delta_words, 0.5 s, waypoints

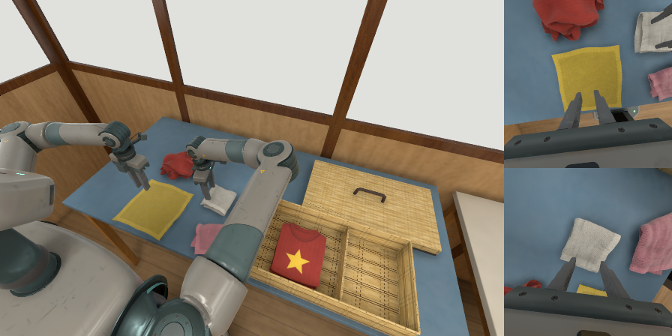R -181 807 627, 3 100 1, -16 2 -99, 59. L -441 725 592, 1 100 -1, 93 -1 -38, 30. Base. Camera 1658, 1 72 69, 100 -1 0

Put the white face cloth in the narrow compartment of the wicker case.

R right 8 down 9 away 12 cw 12 tipleft 2 open 5 L left 7 down 1 near 11 tipaway 0 close 1 B500500500
